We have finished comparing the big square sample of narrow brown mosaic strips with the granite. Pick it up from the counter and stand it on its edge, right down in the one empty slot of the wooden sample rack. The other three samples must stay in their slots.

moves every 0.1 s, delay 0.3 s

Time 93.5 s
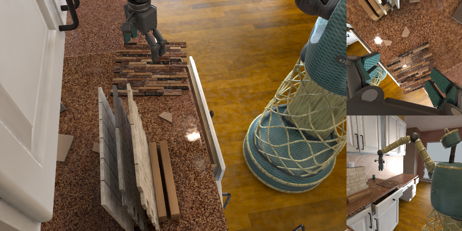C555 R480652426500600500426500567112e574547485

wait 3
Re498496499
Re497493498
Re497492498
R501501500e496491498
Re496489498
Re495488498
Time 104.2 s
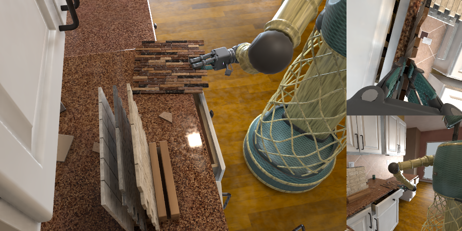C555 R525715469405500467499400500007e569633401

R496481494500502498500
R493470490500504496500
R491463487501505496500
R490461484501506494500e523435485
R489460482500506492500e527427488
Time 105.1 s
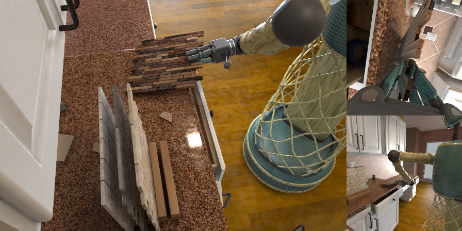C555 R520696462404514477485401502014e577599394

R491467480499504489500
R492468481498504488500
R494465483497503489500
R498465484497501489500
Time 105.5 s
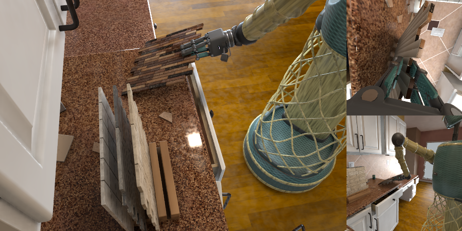C555 R514682453406530485469405506018e586564399

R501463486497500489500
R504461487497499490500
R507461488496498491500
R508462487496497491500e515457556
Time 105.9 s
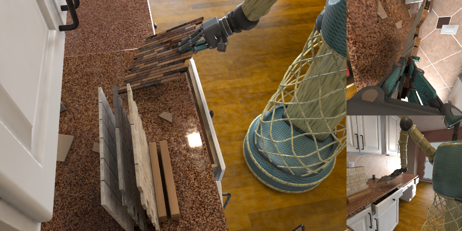C555 R512670446416552489446416512008e596530416

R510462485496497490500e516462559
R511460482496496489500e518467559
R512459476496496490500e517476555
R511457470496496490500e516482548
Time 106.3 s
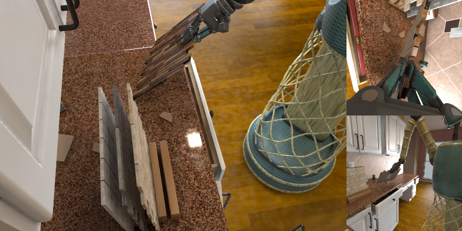C555 R515655440432571484427433515008e602504445

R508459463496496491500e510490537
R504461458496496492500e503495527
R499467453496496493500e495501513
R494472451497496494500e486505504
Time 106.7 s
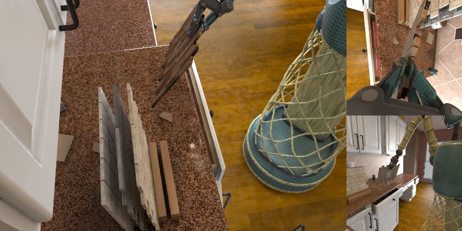C555 R520639431453585478412455513008e608490473

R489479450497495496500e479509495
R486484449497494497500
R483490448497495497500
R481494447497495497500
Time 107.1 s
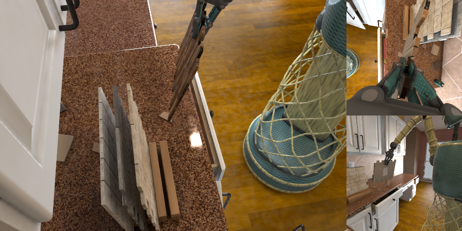C555 R520625412470592473404472509008e604489483

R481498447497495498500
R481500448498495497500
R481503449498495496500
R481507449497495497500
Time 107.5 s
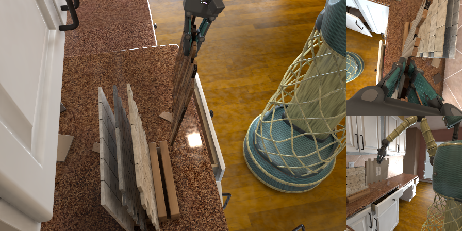C555 R513622391481593468402481502008e590495478

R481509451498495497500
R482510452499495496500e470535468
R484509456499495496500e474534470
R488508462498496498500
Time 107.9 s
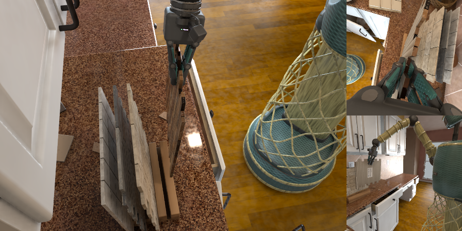C555 R505624369491593466401488493008e575506468

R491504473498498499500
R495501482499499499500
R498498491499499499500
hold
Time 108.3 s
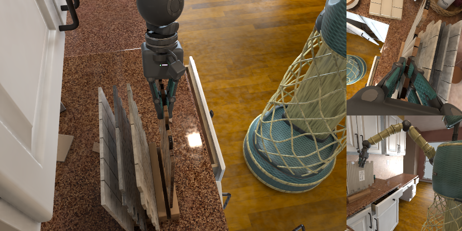C555 R497630350501594466401496485008e563521455

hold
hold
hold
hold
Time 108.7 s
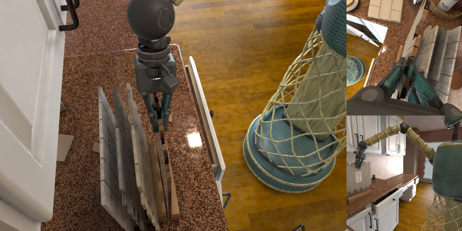C555 R495632345503594465401497483008e560526452

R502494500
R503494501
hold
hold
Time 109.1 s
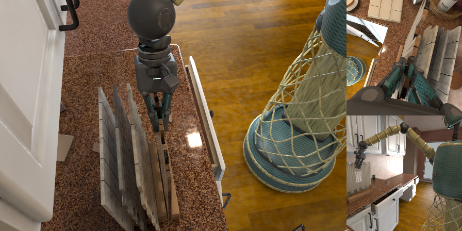C555 R496632345503594465401497484008e560526451

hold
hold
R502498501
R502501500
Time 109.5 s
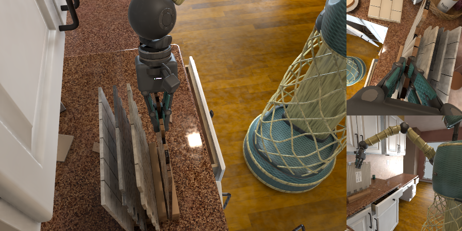C555 R496632345503594465401497484008e560526451

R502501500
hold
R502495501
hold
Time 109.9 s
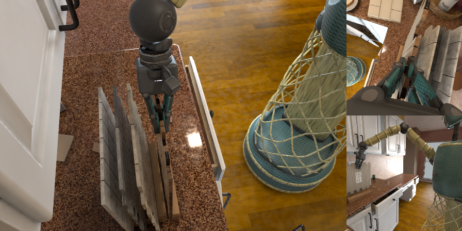C555 R496633344503594465401497484008e560526451

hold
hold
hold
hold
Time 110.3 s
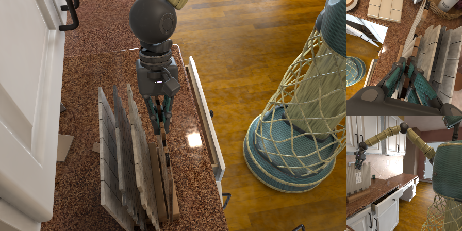C555 R496634344503594465401497484008e560527451

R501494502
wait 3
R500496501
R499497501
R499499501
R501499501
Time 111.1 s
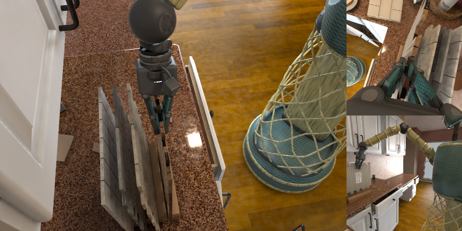C555 R496634344503594465401497484008e560527451

R502500501
R502501502
R502503502
R502503501
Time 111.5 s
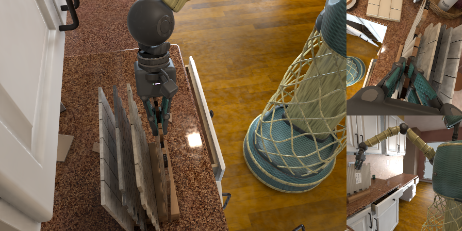C555 R495635344503594465401497484008e559528451

hold
hold
hold
R502494502
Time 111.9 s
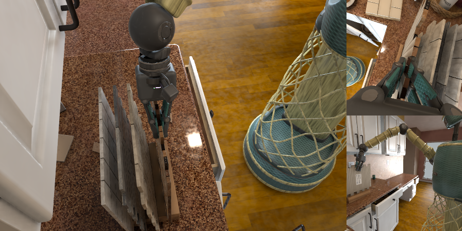C555 R495639344503594465401497484008e558529450

R501496501
R501503498501500500500
R501509495503500500500
R502512494503500500500
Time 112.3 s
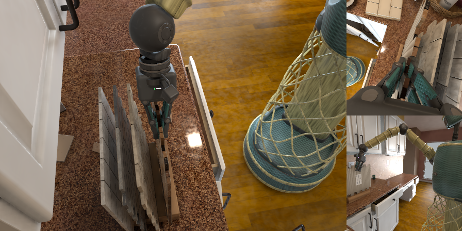C555 R495639344503594465401497484008e558529450

R501510494
R501506498
R502503502
R502499503501500500500
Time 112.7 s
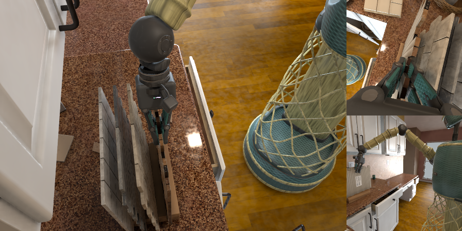C555 R495644342503595469401498484008e558533445

hold
hold
R501501500502500500519
hold
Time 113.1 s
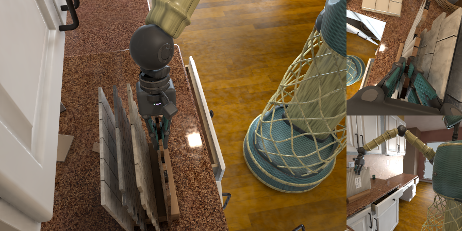C555 R495647342503595468401498484008e557534444

hold
hold
R501500501
R500492503500500500500
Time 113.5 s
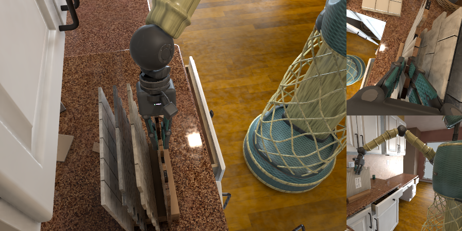C555 R495647342503595468401498484022e557535444

R500482506
R500471510
R501464512500500500509
R503459513e513477515
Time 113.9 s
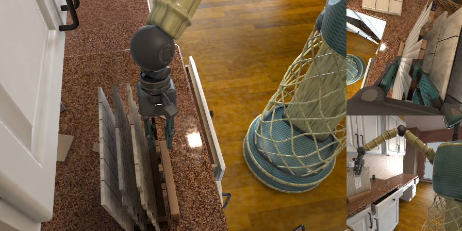C555 R495646342503595469401498484027e557534444

R507459515500500500534
R516466514
R524474512501500500530
R523483509
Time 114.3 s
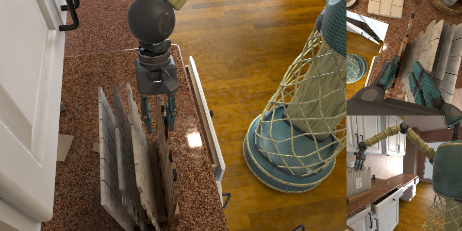C555 R496632347503595469401498484036e561526450

R516489505
R507496502
hold
R500500500
